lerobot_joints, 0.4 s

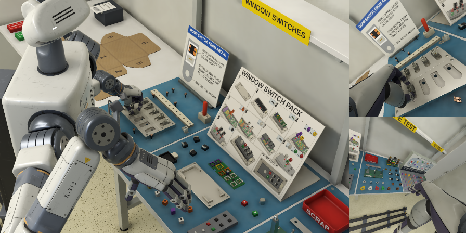R joints 16 88 39 124 98 -105 34, 349 -394 546, 0 0 -100, 100 0 0, 96, tips 15 -12 123, 21 106 124, 4 106 125, -13 107 122, -28 104 102. L joints -39 0 53 115 36 -48 -8, 183 546 32, 6 5 -100, -76 -64 -8, 8, tips 15 -31 124, 16 -64 126, 6 -44 67, -10 -41 59, -22 -41 54. Torso joints 829. Base. Camera 423 -1174 1392, -4 78 -63, 100 5 0
{"right_j1.pos": 15.7, "right_j2.pos": 87.5, "right_j3.pos": 38.6, "right_j4.pos": 124.2, "right_j5.pos": 97.9, "right_j6.pos": -105.5, "right_j7.pos": 34.0, "right_grip.pos": 100, "right_thumb_x.pos": 14.9, "right_thumb_y.pos": -12.0, "right_thumb_z.pos": 123.1, "right_index_x.pos": 21.1, "right_index_y.pos": 105.6, "right_index_z.pos": 124.2, "right_middle_x.pos": 3.9, "right_middle_y.pos": 106.3, "right_middle_z.pos": 125.3, "right_ring_x.pos": -12.5, "right_ring_y.pos": 106.7, "right_ring_z.pos": 121.6, "right_little_x.pos": -28.1, "right_little_y.pos": 104.4, "right_little_z.pos": 102.2, "left_j1.pos": -38.9, "left_j2.pos": 0.3, "left_j3.pos": 53.0, "left_j4.pos": 115.5, "left_j5.pos": 35.6, "left_j6.pos": -48.4, "left_j7.pos": -7.9, "left_grip.pos": 8, "left_thumb_x.pos": 14.9, "left_thumb_y.pos": -31.5, "left_thumb_z.pos": 124.4, "left_index_x.pos": 15.7, "left_index_y.pos": -63.7, "left_index_z.pos": 125.6, "left_middle_x.pos": 6.2, "left_middle_y.pos": -44.5, "left_middle_z.pos": 66.5, "left_ring_x.pos": -9.9, "left_ring_y.pos": -41.2, "left_ring_z.pos": 59.2, "left_little_x.pos": -21.7, "left_little_y.pos": -41.0, "left_little_z.pos": 53.6, "t1.pos": 829.5, "forward.pos": 0.0, "left.pos": 0.0, "turn_left.pos": 0.0}

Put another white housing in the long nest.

{"right_j1.pos": 15.7, "right_j2.pos": 87.7, "right_j3.pos": 38.6, "right_j4.pos": 124.1, "right_j5.pos": 98.1, "right_j6.pos": -105.5, "right_j7.pos": 34.0, "right_grip.pos": 100, "right_thumb_x.pos": 14.9, "right_thumb_y.pos": -12.0, "right_thumb_z.pos": 123.1, "right_index_x.pos": 21.1, "right_index_y.pos": 105.6, "right_index_z.pos": 124.3, "right_middle_x.pos": 3.9, "right_middle_y.pos": 106.3, "right_middle_z.pos": 125.3, "right_ring_x.pos": -12.6, "right_ring_y.pos": 106.7, "right_ring_z.pos": 121.6, "right_little_x.pos": -28.1, "right_little_y.pos": 104.3, "right_little_z.pos": 102.2, "left_j1.pos": -40.0, "left_j2.pos": 1.1, "left_j3.pos": 52.2, "left_j4.pos": 115.6, "left_j5.pos": 35.5, "left_j6.pos": -47.7, "left_j7.pos": -6.4, "left_grip.pos": 10, "left_thumb_x.pos": 14.9, "left_thumb_y.pos": -29.4, "left_thumb_z.pos": 124.4, "left_index_x.pos": 15.6, "left_index_y.pos": -65.8, "left_index_z.pos": 125.6, "left_middle_x.pos": 6.1, "left_middle_y.pos": -44.5, "left_middle_z.pos": 66.5, "left_ring_x.pos": -10.0, "left_ring_y.pos": -41.3, "left_ring_z.pos": 59.1, "left_little_x.pos": -21.3, "left_little_y.pos": -41.0, "left_little_z.pos": 53.5, "t1.pos": 828.7, "forward.pos": -0.1, "left.pos": 0.1, "turn_left.pos": 0.0}
